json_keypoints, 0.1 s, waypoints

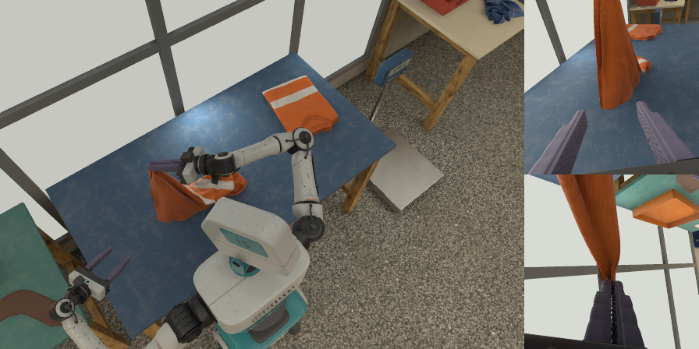R 520 50 503, 69 66 -31, -61 75 24, 3. L 429 310 258, 38 -82 -42, -91 -42 0, 69. Base. Camera -229 217 1684, 37 -32 -87, -62 -79 3
{"right": {"points": [438.1, -29.3, 539.6, 527.4, 41.2, 499.9, 513.4, 58.4, 505.5]}, "left": {"points": [383.3, 408.8, 307.9, 389.0, 291.0, 258.2, 469.7, 328.7, 257.8]}, "base": [0.0, 0.0, 0.000]}

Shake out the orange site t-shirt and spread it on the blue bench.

{"right": {"points": [438.2, -29.4, 539.1, 526.8, 42.1, 499.8, 514.2, 57.6, 504.9]}, "left": {"points": [428.5, 374.3, 261.1, 422.2, 254.5, 214.8, 508.8, 285.5, 214.3]}, "base": [0.2, 0.0, 0.000]}
